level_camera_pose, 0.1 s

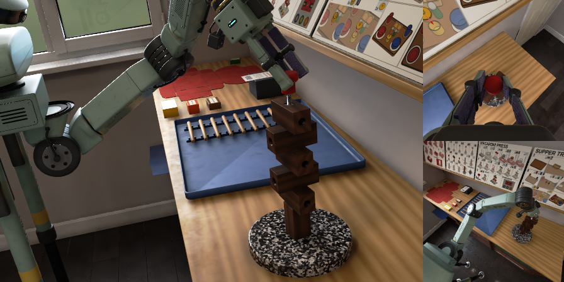R 100 218 750, 51 81 -29, -51 0 -86, 33. Base. Camera 564, -5 39 92, 99 13 0
R525555438551581471449500414033 B500500500

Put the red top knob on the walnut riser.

R525556438551581471449500414022
